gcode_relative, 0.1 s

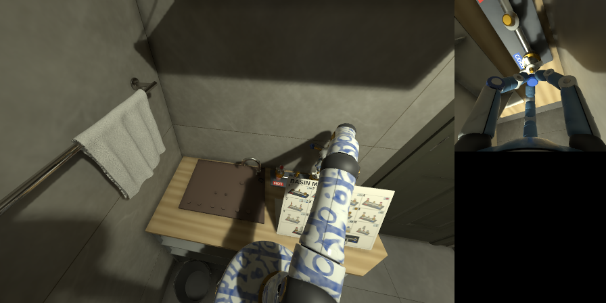R 651 -241 153, -1 1 -100, 55 -83 -1, 14, tips 0 -11 146, 15 9 146, -13 8 146. Base. Camera 20 165 833, 70 13 -71, 18 -98 0

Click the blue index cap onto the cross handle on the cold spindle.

G91 G1 X0.2 Y0.0 Z-2.7 A0.1 B-0.7 C0.0 S0.2
M100 (thumb) 0.0 2.6 -1.6
M100 (index) -3.4 -1.5 -2.1
M100 (middle) 3.2 -1.8 -2.5
